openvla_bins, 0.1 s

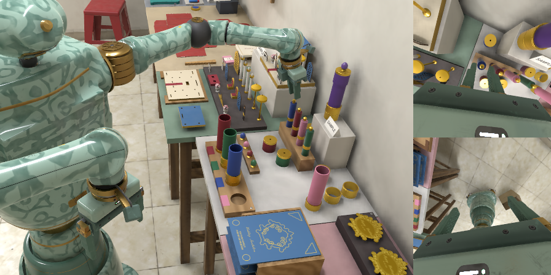R -180 188 817, -4 79 61, -62 46 -63, 110. L 304 -155 1432, 23 71 67, 34 59 -74, 26. Base. Camera 941, 4 -79 -61

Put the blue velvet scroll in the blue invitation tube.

128 128 128 128 128 128 255 128 132 131 128 128 128 60 128 128 128
